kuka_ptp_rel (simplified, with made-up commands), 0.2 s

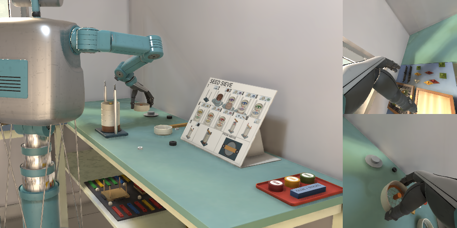R joints 90 46 -113 105 42 -80 119, 515 -295 862, 1 1 -100, 70 -71 0, 83, tips 15 -1 125, 24 97 126, 6 97 126. L joints 119 94 -95 127 79 -74 35, 410 400 1099, 0 0 -100, -100 0 0, 96, tips 15 12 123, 24 -106 124, 7 -106 125. Torso joints 318. Base. Camera -1454 -1033 1273, 94 27 -21, 28 -96 0

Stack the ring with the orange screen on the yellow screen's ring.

R: PTP_REL {A1 0.12, A2 -0.86, A3 0.85, A4 1.89, A5 0.49, A6 -2.49, A7 1.23}
R: GRIP(68.7)
